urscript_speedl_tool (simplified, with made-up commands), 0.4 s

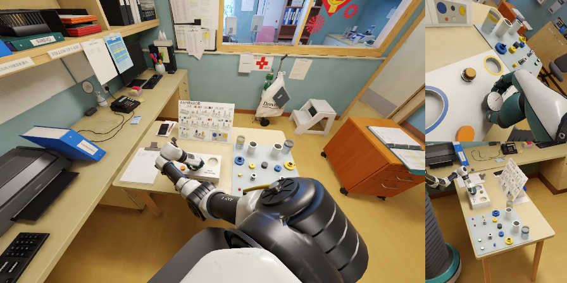R -106 707 489, 0 100 1, 97 0 26, 37, tips 14 20 124, 24 72 125, 6 72 125, -10 42 56, -22 42 50. Base. Head -43 45. Camera 1561, 0 71 70, 100 0 0

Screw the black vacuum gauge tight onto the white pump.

speedl(in_tool([0.000, -0.001, -0.001, 0.01, 0.01, -0.04]), a=5)
rq_move(193)
set_thumb([-0.008, -0.046, 0.012])
set_index([0.002, 0.021, 0.005])
set_middle([0.000, 0.021, 0.008])
set_ring([0.000, 0.000, 0.000])
set_little([0.000, 0.000, 0.000])
set_base([0.000, 0.000, 0.000])
set_head([0.00, 0.00])
